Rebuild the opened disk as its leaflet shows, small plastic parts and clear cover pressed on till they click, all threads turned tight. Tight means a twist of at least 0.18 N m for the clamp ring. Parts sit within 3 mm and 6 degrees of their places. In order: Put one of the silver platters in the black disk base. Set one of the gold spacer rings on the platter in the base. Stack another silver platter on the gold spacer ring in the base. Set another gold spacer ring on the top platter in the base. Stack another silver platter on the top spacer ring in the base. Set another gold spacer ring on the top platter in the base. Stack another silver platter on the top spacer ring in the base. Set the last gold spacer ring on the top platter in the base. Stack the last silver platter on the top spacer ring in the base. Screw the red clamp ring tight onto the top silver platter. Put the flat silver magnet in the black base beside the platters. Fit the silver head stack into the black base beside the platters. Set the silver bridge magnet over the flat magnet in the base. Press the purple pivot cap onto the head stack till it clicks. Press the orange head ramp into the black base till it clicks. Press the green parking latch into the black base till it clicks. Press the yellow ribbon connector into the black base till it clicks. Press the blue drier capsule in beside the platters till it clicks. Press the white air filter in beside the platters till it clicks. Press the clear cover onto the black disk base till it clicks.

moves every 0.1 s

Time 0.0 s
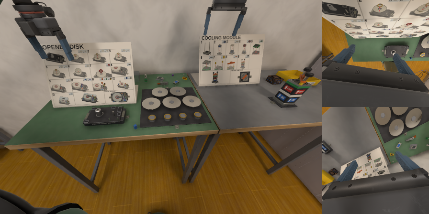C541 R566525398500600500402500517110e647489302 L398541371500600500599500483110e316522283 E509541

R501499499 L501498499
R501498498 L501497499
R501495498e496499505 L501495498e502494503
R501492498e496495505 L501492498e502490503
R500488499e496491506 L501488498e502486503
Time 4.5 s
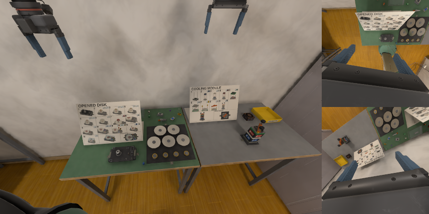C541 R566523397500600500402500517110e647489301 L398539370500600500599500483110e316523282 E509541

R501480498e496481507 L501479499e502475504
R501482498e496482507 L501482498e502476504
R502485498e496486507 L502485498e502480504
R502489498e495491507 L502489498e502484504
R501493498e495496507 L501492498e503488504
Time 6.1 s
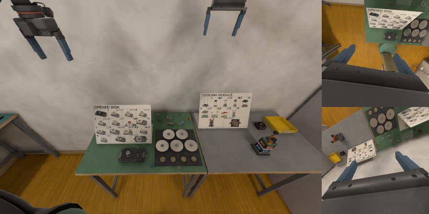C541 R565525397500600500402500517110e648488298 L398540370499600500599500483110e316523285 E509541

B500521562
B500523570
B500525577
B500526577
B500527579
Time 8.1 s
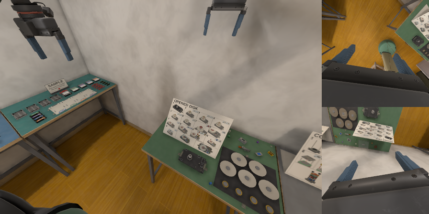C541 R566525397500600500402500517110e648488301 L398541370500600500599500483110e316523281 E509541

hold
R503499498 L503498498 E499501
R502499498 E484507
E455519
E421533
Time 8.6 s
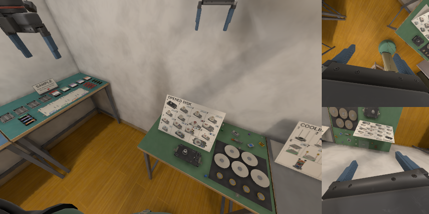C543 R550524403500600500400500508110e640488315 L385540360500600500600500492110e311522264 E504543

E392545
E379550
E385547
E410537
E445523
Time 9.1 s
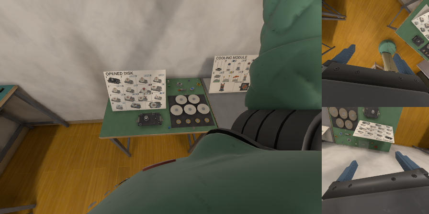C556 R450520406500600500411500454110e574483379 L333536283500600500589500546110e321518163 E472556

hold
hold
hold
hold
hold
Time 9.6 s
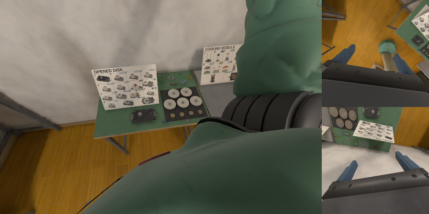C558 R440519404500600500414500449110e565483384 L331535274500600500586500551110e326518153 E468558

hold
R505503499500501500500
R508508497500503500500
R513517495500507500500
R519525493500510501500
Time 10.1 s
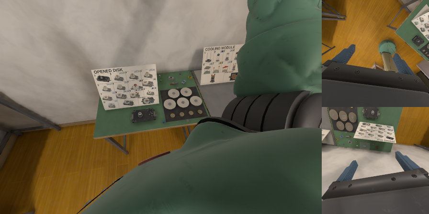C558 R444525402501600500411500455110e568484384 L331535274500600500586500551110e326517153 E468558

R524534492500513501500e518512504
R528540490500515500500e521513503
R529542489500516500500e521515503
R530546489500517500500e522518504
R529545489500517500500e522517503
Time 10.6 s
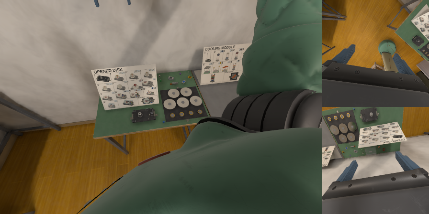C558 R457547397500600500402500482110e582491385 L331535274500600500586500551110e325518153 E468558

R530546488500517500500e522518503
R531546488500517500500e522519502
R530544489500517500500e520519502
R531546489499518500500e520520502
R530545489499517500500e519521502
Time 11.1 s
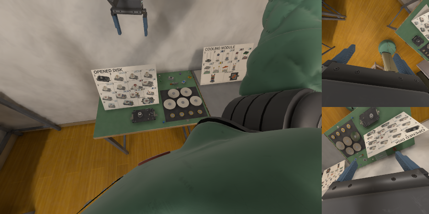C558 R471572391500600500401500513110e596501384 L330535274500600500586500551110e325518153 E468558

R530545488500517500500e519520501
R530546488500517500500e519521500
R529544489500517500500e518521500
R530546488500517500500e518522499
R530545489500517500500e518522499
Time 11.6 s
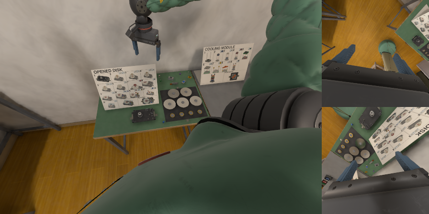C558 R486596385500600500410500543110e609511383 L330535274500600500586500551110e325518153 E468558

R530545489500517500500e517524499
R529544489500516500500e518530499
R529544489500516500500e520537498
R530545489500517501500e521535495
R529544489500517501500e518526494
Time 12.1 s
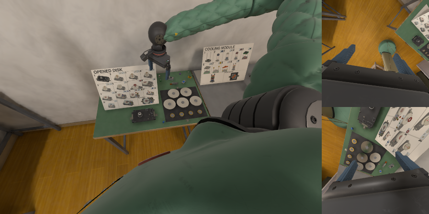C558 R500620379499600500427499568110e621527380 L330535274500600500586500551110e325518153 E468558

R529545489500516500500e513522495
R528546489500517500500
R525548490500517500500
R523550491500517500500
R520551493500517500500e498518502
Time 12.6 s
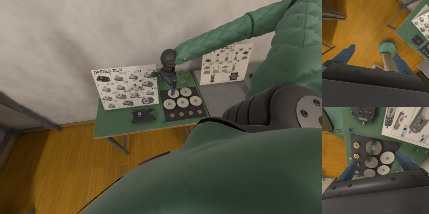C558 R513646374500600500451500587110e629540376 L330535274500600500586500551110e324518153 E468558

R516550494500517500500
R512549495500516500500
R509546496500514500500
R506540497500513501500e491523505
R504535498500511501500e495529502
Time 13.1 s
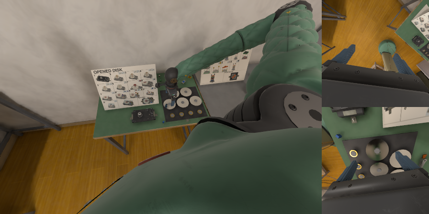C558 R518670372500600500476500597110e627550378 L330535274500600500586500551110e325517153 E468558

R502526499501508500500e498527501
R502520499501506500500e495520502
R501513499500504500500
R501506500500503500500
R501502500
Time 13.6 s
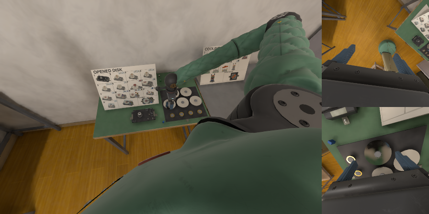C558 R518679372500600500485500599110e626559378 L330535274500600500586500551110e324517153 E468558

hold
R501499499
L502498499
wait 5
R502498499
hold
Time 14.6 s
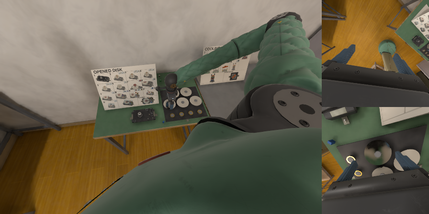C558 R518679372500600500485500599110e626559378 L330535274500600500586500551110e325517153 E468558

hold
hold
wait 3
R501500503
R502500505500500501500
R503500505
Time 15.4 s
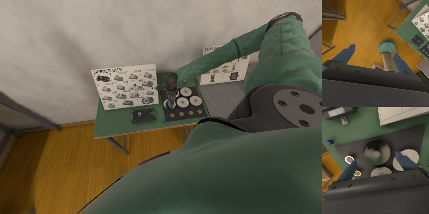C558 R519679374500600500485500599110e627559378 L330535274500600500586500551110e325517153 E468558

R503501504
R502508502
R501516500
R500520499e491513505
R500518499e494517502
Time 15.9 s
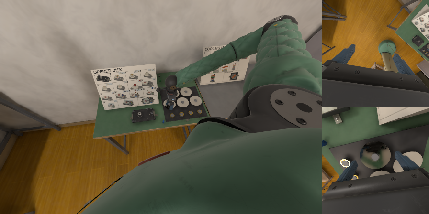C558 R519686375500600500485500599110e625562378 L330535274500600500586500551110e325517153 E468558

R502514499
R502510499
hold
hold
hold
hold
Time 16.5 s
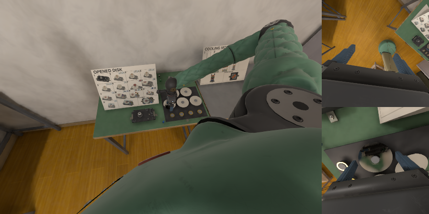C558 R519689374500600500485500599110e625565378 L330535274500600500586500551110e325517153 E468558

R501499500500500500460
R501499500500500500460
R501499499500500500460
R501499499500500500490
R501499499500500500490
R501498500500500500490
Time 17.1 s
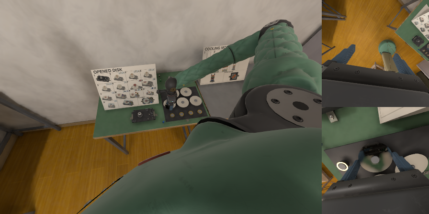C558 R519689374500600500485500599094e625565378 L330535274500600500586500551110e325517153 E468558

R501495500
R500489499
R499483498
R494476496
R486471492
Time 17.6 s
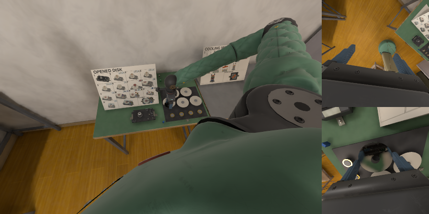C558 R517681374500600500485500599094e626563377 L330535274500600500586500551110e324517153 E468558

R473474486
R461480480e462499523
R454489477
R450495476
R448499474e440514525
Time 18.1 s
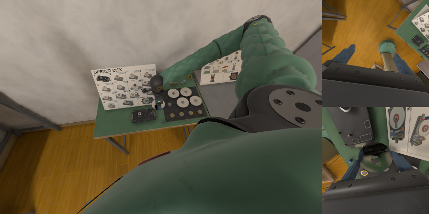C558 R495675363500600500485500599094e608565388 L330535274500600500586500551110e325517153 E468558

R450499475e439512522
R452498475e441513518
R457499477e445511514
R461500480
R469502484
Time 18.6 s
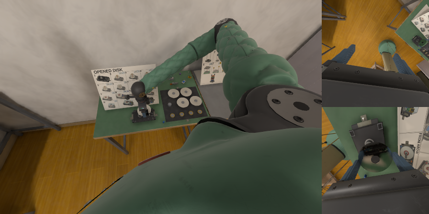C558 R471675352500600500485500599094e580571397 L331535274500600500586500551110e325518153 E468558

R477504488
R484506491
R492506495
R497504497
hold
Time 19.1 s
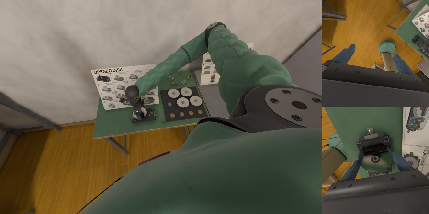C558 R465678349500600500485500599094e571575398 L331535274500600500586500551110e325517153 E468558

hold
hold
hold
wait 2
R502502500
R502505500500500501500
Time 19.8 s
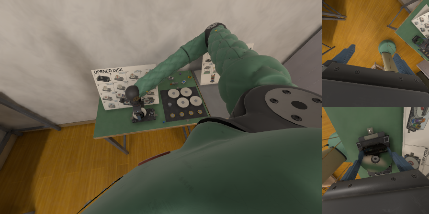C558 R465679349500600500485500599094e571575398 L331535274500600500586500551110e325517153 E468558

R502508500
R501509500
R501509500e492504500
R501508499
R501507499
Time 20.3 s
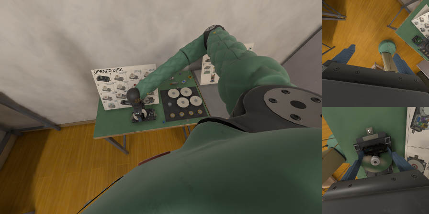C558 R465684349499600500485500599094e570577397 L331535274500600500586500551110e325517153 E468558

R501507499
R501505500
R501503500
hold
hold
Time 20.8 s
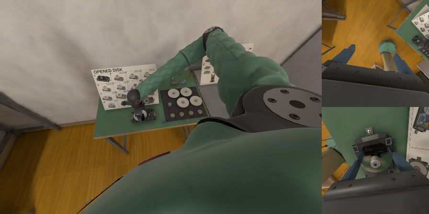C558 R465686349499600500485500599094e569579397 L331535274500600500586500551110e325517153 E468558

hold
R501500500500500500510
R501500500500500500509
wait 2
R502498499
R502496499
